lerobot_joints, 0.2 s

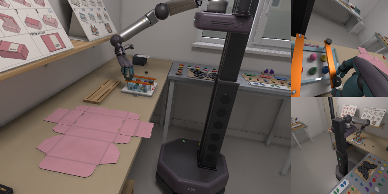R joints 23 111 66 52 124 -74 59, 510 106 865, 0 0 -100, -77 63 0, 35, tips 15 22 124, 24 71 126, 6 72 125, -10 40 66, -21 39 59. Torso joints 965. Base. Camera 188 1274 1294, 15 -90 -42, -98 -20 7
{"j1.pos": 22.8, "j2.pos": 110.8, "j3.pos": 65.6, "j4.pos": 52.5, "j5.pos": 124.2, "j6.pos": -73.7, "j7.pos": 58.7, "grip.pos": 36, "thumb_x.pos": 15.0, "thumb_y.pos": 21.7, "thumb_z.pos": 124.1, "index_x.pos": 23.5, "index_y.pos": 71.2, "index_z.pos": 125.6, "middle_x.pos": 6.0, "middle_y.pos": 71.7, "middle_z.pos": 125.2, "ring_x.pos": -9.8, "ring_y.pos": 40.3, "ring_z.pos": 65.9, "little_x.pos": -21.2, "little_y.pos": 39.1, "little_z.pos": 59.3, "t1.pos": 964.9, "forward.pos": 0.0, "left.pos": 0.0, "turn_left.pos": 0.0}

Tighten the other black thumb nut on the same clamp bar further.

{"j1.pos": 22.8, "j2.pos": 110.8, "j3.pos": 65.6, "j4.pos": 52.5, "j5.pos": 124.2, "j6.pos": -73.7, "j7.pos": 58.8, "grip.pos": 30, "thumb_x.pos": 15.0, "thumb_y.pos": 25.7, "thumb_z.pos": 124.1, "index_x.pos": 23.5, "index_y.pos": 65.2, "index_z.pos": 125.6, "middle_x.pos": 6.0, "middle_y.pos": 66.7, "middle_z.pos": 125.2, "ring_x.pos": -9.9, "ring_y.pos": 40.3, "ring_z.pos": 65.7, "little_x.pos": -20.9, "little_y.pos": 39.2, "little_z.pos": 59.3, "t1.pos": 964.9, "forward.pos": 0.0, "left.pos": 0.1, "turn_left.pos": 0.0}
